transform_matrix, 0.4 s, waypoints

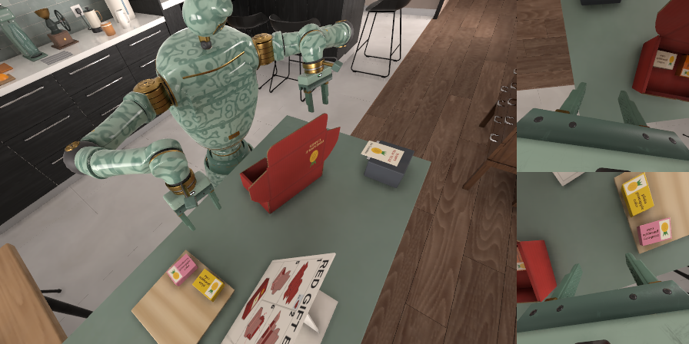R 559 -308 122, 19 3 -98, 14 -99 -1, 79. L 451 229 170, 25 0 -97, 0 -100 0, 59. Base. Camera 957 -318 674, -58 30 -76, 57 81 -12
right matrix: 0.972 0.138 0.190 0.559 0.134 -0.990 0.033 -0.308 0.193 -0.006 -0.981 0.122; gripper: 0.079
left matrix: 0.968 -0.001 0.249 0.451 -0.001 -1.000 -0.002 0.229 0.249 0.002 -0.968 0.170; gripper: 0.059
base: 0.000 0.000 0.000

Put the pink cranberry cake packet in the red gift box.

right matrix: 0.979 0.164 0.122 0.594 0.162 -0.986 0.024 -0.401 0.124 -0.003 -0.992 0.117; gripper: 0.083
left matrix: 0.969 -0.001 0.249 0.451 -0.001 -1.000 -0.002 0.229 0.249 0.002 -0.969 0.170
